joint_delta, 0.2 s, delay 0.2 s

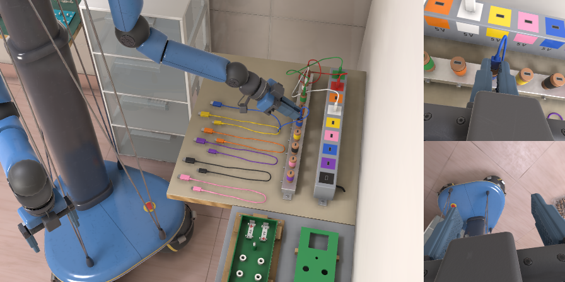R joints 7 4 112 0 -115 -7, 441 -261 221, 0 0 -100, 0 -100 0, 94. L joints 41 -7 80 2 -18 -3, 440 520 83, 63 52 -57, 64 -77 0, 11. Torso joints 818. Base. Camera 1222 -356 1387, -51 37 -78, 62 79 -3

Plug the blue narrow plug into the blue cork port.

R497502498499500503500 L500510471502516499489 B500500500
